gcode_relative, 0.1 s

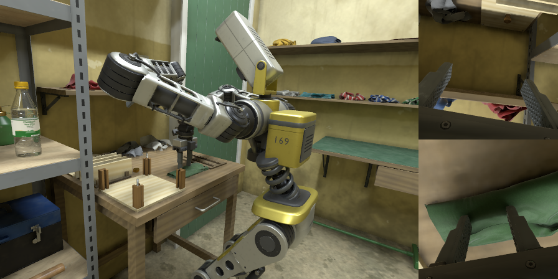R 366 39 837, 0 0 -100, 0 -100 0, 46. L 449 210 1100, 83 1 -56, 4 100 7, 90. Base. Camera -298 791 1182, 57 -79 -22, -80 -59 6

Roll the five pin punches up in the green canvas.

T1 G91 G1 X-2.1 Y-0.3 Z-2.6
